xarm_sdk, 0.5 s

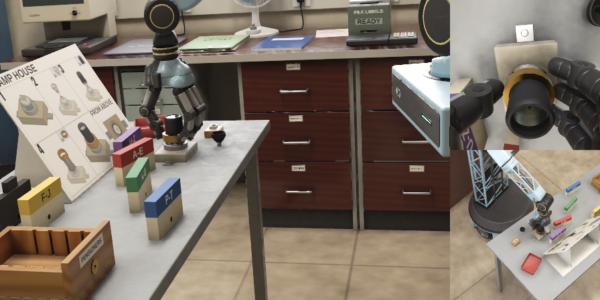R 639 -389 863, 0 -1 -100, -93 37 -1, 54, tips 0 -36 176, 30 33 178, 0 42 179, -30 33 178. Camera 493 1342 1337, 1 -96 -29, -100 1 -8
arm.set_servo_cartesian([638.8, -389.1, 863.2, -179.7, -0.4, -111.7])
arm.set_gripper_position(304)
arm.move_thumb(0.0, -35.7, 176.2)
arm.move_index(30.3, 32.6, 178.1)
arm.move_middle(0.0, 42.0, 178.5)
arm.move_ring(-30.3, 32.9, 178.1)

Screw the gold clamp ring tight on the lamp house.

arm.set_servo_cartesian([637.6, -390.2, 862.8, -179.6, 0.1, -147.5])
arm.set_gripper_position(204)
arm.move_thumb(0.0, -19.0, 171.1)
arm.move_index(30.3, 24.6, 176.2)
arm.move_middle(0.0, 25.4, 176.2)
arm.move_ring(-30.3, 24.5, 176.4)
